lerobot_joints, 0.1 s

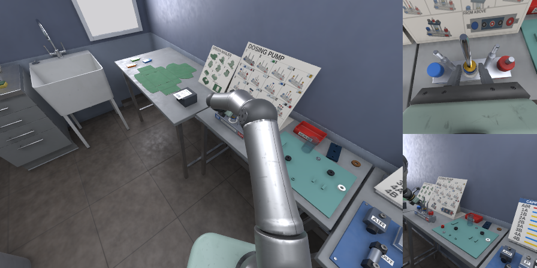R joints -16 59 16 66 -70 54 104, 766 172 104, 54 -43 -72, -62 -78 0, 40. Torso joints 578. Base. Camera 10 169 730, 65 17 -74, 25 -97 0
{"j1.pos": -15.5, "j2.pos": 59.3, "j3.pos": 15.9, "j4.pos": 66.3, "j5.pos": -70.4, "j6.pos": 54.4, "j7.pos": 103.7, "grip.pos": 37, "t1.pos": 577.7, "forward.pos": 0.0, "left.pos": 0.0, "turn_left.pos": 0.0}

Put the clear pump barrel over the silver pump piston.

{"j1.pos": -16.7, "j2.pos": 54.6, "j3.pos": 16.6, "j4.pos": 74.1, "j5.pos": -71.5, "j6.pos": 55.1, "j7.pos": 108.6, "grip.pos": 37, "t1.pos": 576.5, "forward.pos": 0.1, "left.pos": 0.0, "turn_left.pos": 0.0}
